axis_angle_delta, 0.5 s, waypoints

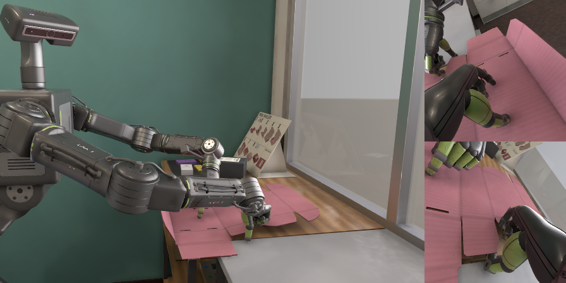R 623 -159 4, 12 20 -97, 45 86 23, 27, tips 16 17 106, 16 75 107, 6 44 74, -10 40 67, -21 39 59. L 493 8 17, -30 0 -95, -3 100 1, 45, tips 16 -6 125, 16 -88 125, 6 -44 73, -10 -41 64, -21 -40 58. Base. Camera 303 -1099 444, 20 96 -17, 98 -20 2

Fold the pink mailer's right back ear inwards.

right position: -0.4 3.3 4.7; rotation: 0.12 -0.70 -0.71 0.1; gripper: 2.7; thumb: 0.0 0.0 0.0; index: -0.1 0.1 0.1; middle: 0.0 0.0 0.0; ring: 0.0 0.0 0.0; little: 0.1 0.0 0.1
left position: -0.2 0.3 -1.1; rotation: 0.92 0.36 0.17 0.6; gripper: 4.8; thumb: -0.2 0.3 0.0; index: -0.1 -0.2 0.0; middle: 0.0 0.0 -0.1; little: 0.0 0.0 0.0
base: 0.0 0.0 0.0
